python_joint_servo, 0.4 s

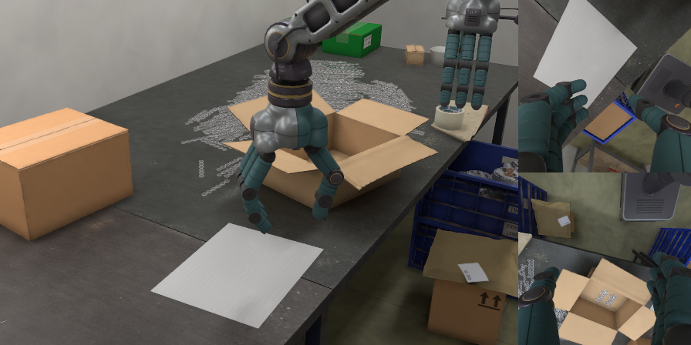R joints 12 6 -12 121 -23 47 -99, 468 -457 315, 0 0 -100, 0 100 0, 202, tips 0 -119 232, 37 116 235, 0 116 235, -37 116 235. L joints -11 53 -4 80 -21 53 48, 787 88 179, -1 1 -100, -90 -43 0, 93, tips 0 70 232, 37 -52 235, 0 -52 235, -37 -52 235. Torso joints 160. Camera 519 1231 816, 25 -87 -43, -96 -28 1
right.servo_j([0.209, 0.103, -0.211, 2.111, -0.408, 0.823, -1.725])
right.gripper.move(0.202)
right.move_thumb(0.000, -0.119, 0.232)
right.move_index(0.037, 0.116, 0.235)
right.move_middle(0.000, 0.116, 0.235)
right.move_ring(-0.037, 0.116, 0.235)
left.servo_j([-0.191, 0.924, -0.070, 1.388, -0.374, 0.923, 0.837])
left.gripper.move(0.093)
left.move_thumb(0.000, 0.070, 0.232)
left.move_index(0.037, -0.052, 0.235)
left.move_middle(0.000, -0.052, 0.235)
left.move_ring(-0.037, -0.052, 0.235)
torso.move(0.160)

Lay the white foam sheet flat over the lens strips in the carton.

right.servo_j([0.209, 0.104, -0.211, 2.110, -0.408, 0.825, -1.725])
left.servo_j([-0.143, 0.986, -0.013, 1.337, -0.441, 0.905, 0.587])
left.gripper.move(0.063)
left.move_thumb(0.000, 0.051, 0.232)
left.move_index(0.037, -0.038, 0.235)
left.move_middle(0.000, -0.038, 0.235)
left.move_ring(-0.037, -0.038, 0.235)
